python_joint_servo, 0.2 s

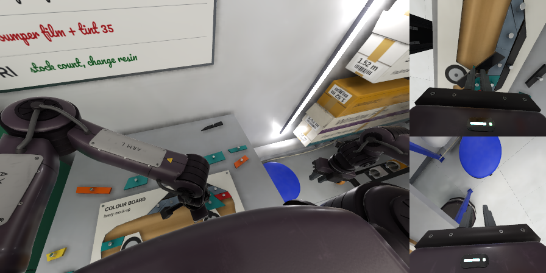R joints 86 120 -107 111 -70 -6 -64, 201 -548 61, -1 0 -100, -58 -81 0, 23. L joints 93 1 -112 121 -70 -9 126, 237 -23 66, 0 1 -100, 99 13 0, 11. Torso joints 805. Base. Camera 125 -25 647, 59 -17 -79, -28 -96 0
right.servo_j([1.499, 2.088, -1.874, 1.938, -1.219, -0.098, -1.124])
right.gripper.move(0.023)
left.servo_j([1.618, 0.010, -1.954, 2.119, -1.219, -0.150, 2.201])
left.gripper.move(0.011)
torso.move(0.805)
base.move(0.000, 0.000, 0.000)

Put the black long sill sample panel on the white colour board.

left.servo_j([1.618, 0.008, -1.953, 2.119, -1.219, -0.150, 2.203])
left.gripper.move(0.000)
base.move(-0.002, 0.002, 0.105)
